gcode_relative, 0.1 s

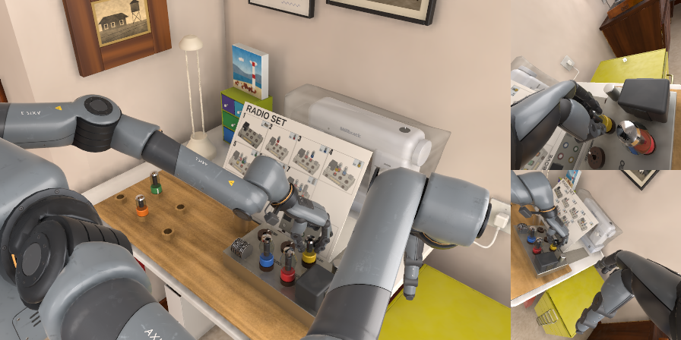R 437 -499 330, 0 0 -100, 96 29 0, 96, tips 17 -13 122, 29 106 123, 6 107 125, -18 107 121. L 583 -253 122, 1 0 -100, -65 76 -1, 18, tips 17 -28 124, 25 -62 125, 6 -62 124, -14 -43 56. Camera -138 -598 874, 68 47 -56, 56 -83 -1

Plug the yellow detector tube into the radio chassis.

T2 G91 G1 X0.1 Y-0.1 Z-2.3 A0.0 B0.0 C0.0 S2.8
